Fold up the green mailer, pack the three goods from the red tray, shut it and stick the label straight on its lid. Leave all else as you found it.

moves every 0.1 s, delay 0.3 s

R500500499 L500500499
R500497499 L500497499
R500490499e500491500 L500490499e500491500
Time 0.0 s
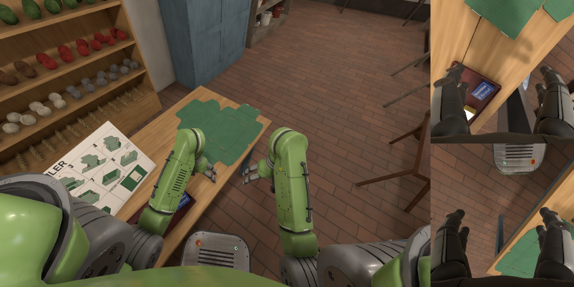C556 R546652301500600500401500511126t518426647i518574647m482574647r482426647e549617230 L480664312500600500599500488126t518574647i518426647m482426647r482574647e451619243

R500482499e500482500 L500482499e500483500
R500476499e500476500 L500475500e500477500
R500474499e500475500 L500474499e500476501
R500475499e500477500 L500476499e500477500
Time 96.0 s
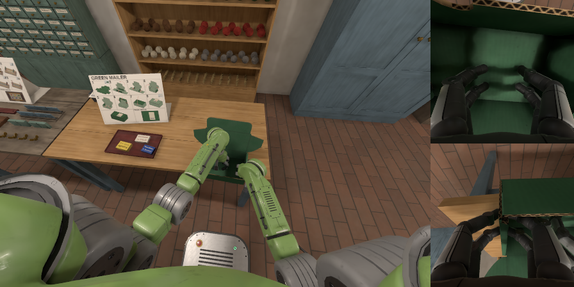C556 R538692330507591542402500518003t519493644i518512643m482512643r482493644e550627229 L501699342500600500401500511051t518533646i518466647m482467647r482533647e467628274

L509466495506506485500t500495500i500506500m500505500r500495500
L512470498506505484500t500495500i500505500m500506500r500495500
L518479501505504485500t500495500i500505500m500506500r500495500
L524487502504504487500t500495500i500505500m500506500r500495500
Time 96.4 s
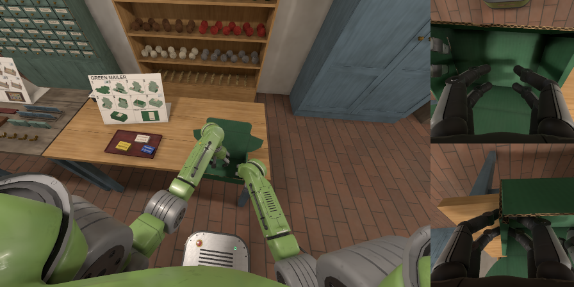C556 R537692329507591542402500518003t519493644i518512643m482512643r482493644e550627228 L503686340512599505402511516038t518527646i518472647m482473647r482528647e463627267

L527491504504503488500t500495500i500505500m500506500r500495500
L528493504504502488500t500495500i500505500m500506500r500495500
L528494503504502488500t500495500i500505500m500506500r500495500
L527493502505503488500t500495500i500505500m500506500r500495500
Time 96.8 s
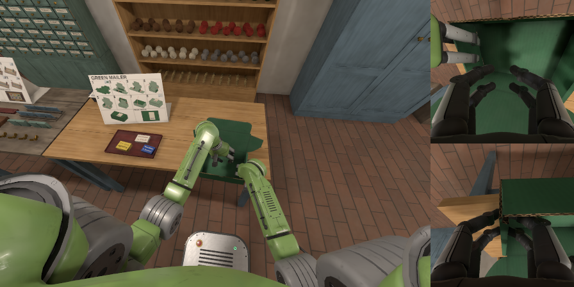C556 R538692329507591542402500518003t519493644i518512643m482512643r482493644e550627228 L513676341535593511408532525024t518519646i518479647m482481647r482521647e460627264

L526497501504502490500t500495500i500505500m500506500r500495500
L525502500503501492500t500495500i500505500m500506500r500495500
L525508498t500495500i500505500m500506500r500495500
L522511496t500495500i500505500m500505500r500495500
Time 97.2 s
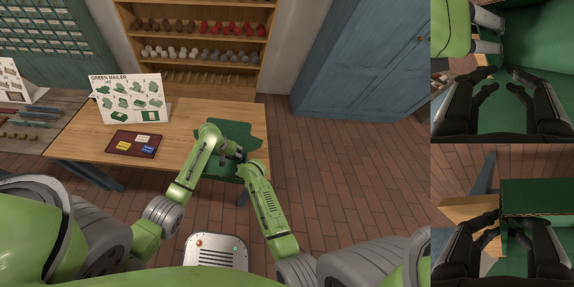C556 R538692329507591542402500518003t519493644i518512643m482512643r482493644e550627228 L526673343551585515416545530012t518513646i518485647m482488647r482515647e461629264

L514507497500500499500t500495500i500505500r500495500
L504503498i500506500r500494500
Lt500496498i500507497m500507496r500493497
Lt500493497i500511495m500511495r500489495
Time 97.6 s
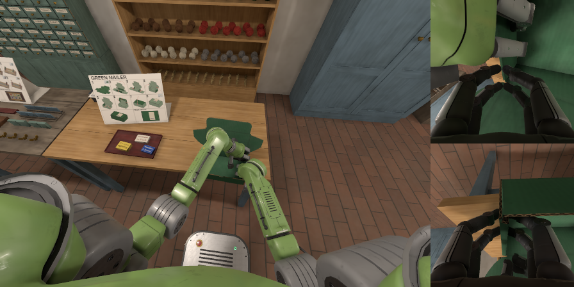C556 R537692329507591542402500518003t519493644i518512643m482512643r482493644e550627228 L536677342555582516418549531000t518506647i518491647m482494647r482509647e463630265

Lt500496498i500506497m500507497r500494497
hold
Re500494501 L499501499e499494500
Ri500477489m500471484 L498505499m500506497
L497508500
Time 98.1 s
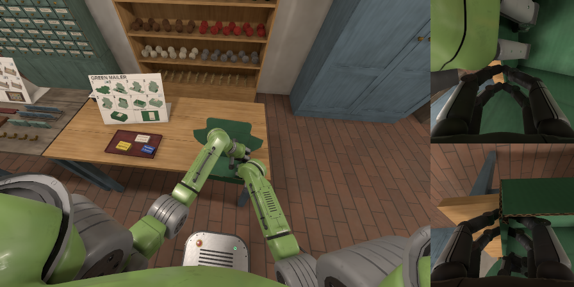C556 R538692329507591542402500518003t519493644i518512643m482512643r482493644e550627228 L536677342556581516419549531000t518505647i518493647m482495647r482507647e464630265

L496510500t500497498m500505497r500495497
L496508500m500507497
L496511499r500495498
L495514499i500508497r500495498
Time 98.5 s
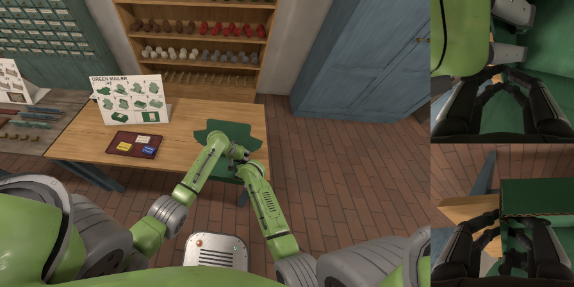C556 R537694329507591542402500518003t519493644i518512643m482512643r482493644e550627229 L536681342556581516419549531000t518505647i518493647m482495647r482507647e463631265

L495517499t500496499i500512496m500510496r500492497
L495520499t500496499r500492496
L495523499i500515496m500509496
Ri500476487m500470482 L496524498
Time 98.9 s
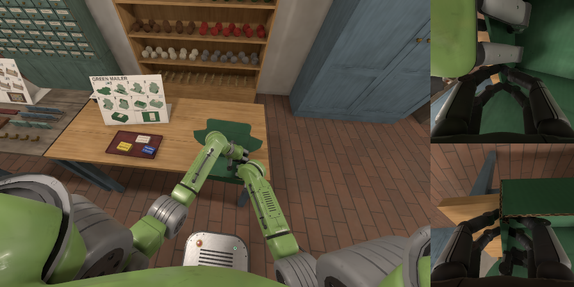C556 R538694330507591542402500518004t519493644i518512643m482512644r482493644e550627229 L535682343557580516420551531000t518503645i518488647m482495646r482508647e463631265

L497523498
Lm500508496r500493497
Li500520495
hold
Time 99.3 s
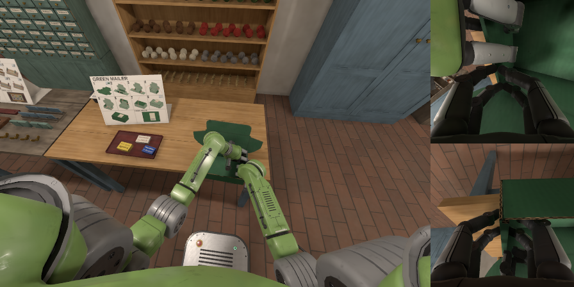C556 R538694330507591542402500518004t518493644i518513644m482512644r482493644e550628230 L534683344559579516421552531001t518500644i518483647m482496646r482508646e463632266

Rt500514492i500483493m500477488r500524486 Lm500507496
Rt500508496i500492498m500485493r500516492 L498521497
Rt500505498i500497500m500490496r500511495 L497521498r500494496
Rt500502499i500501500m500493497r500508496 L497521498
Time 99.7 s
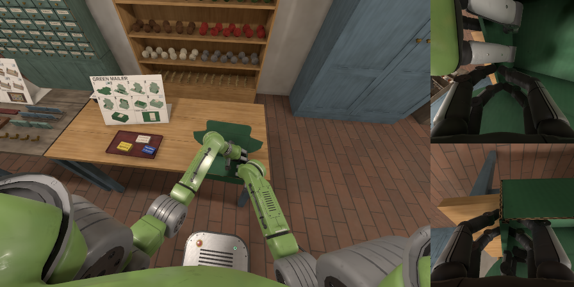C556 R538694330507591542402500518004t518493644i518513644m482512644r482493644e550628230 L534683344559579515421553531001t518499644i518482648m482496646r482508646e463632267

Rt500501500i500502501m500495498r500505498 Lt500499500i500521495m500505497
Rt500499500i500502500m500497498r500503498 L497520497i500522494m500505496r500493497
Rt500499500i500503500m500498499r500502499 Lt500501500i500521495m500503497r500495498
Rt500498500i500501499m500500499r500501499 Li500520495m500502498r500496498
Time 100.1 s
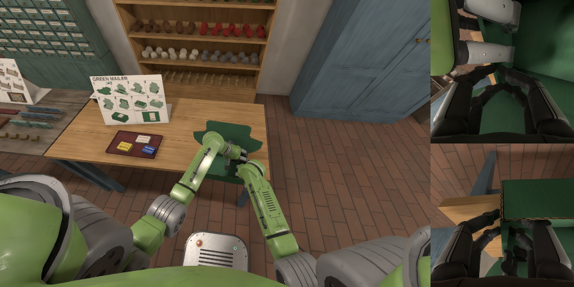C556 R538694330507591542402500518006t518492644i518515645m482514645r482493645e550627230 L533683345559579515421553531002t518499644i518481648m482496646r482508645e463632267

Ri500501500m500501500r500501500 Lt500502501i500519496m500501499r500498499
Ri500501500m500502500r500501500 L499520497i500519496m500501500
Rt500500501i500500501m500500501 Lt500501501i500518496m500501500r500499500
Rm500500501 L499520497t500501500
Ri500500501 Lt500501500r500499500
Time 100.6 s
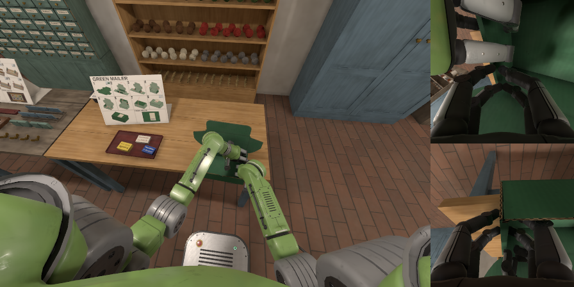C556 R538694330507591542402500518011t518490645i518517645m482515645r482491645e550627230 L533683345559579516421553531004t518500644i518480649m482495645r482508645e463632266

Rt500501500 Li500518496
Rm500499500r500503500
R502501503
Ri500499499
Rt500501500 Lr500498500
Lm500502500
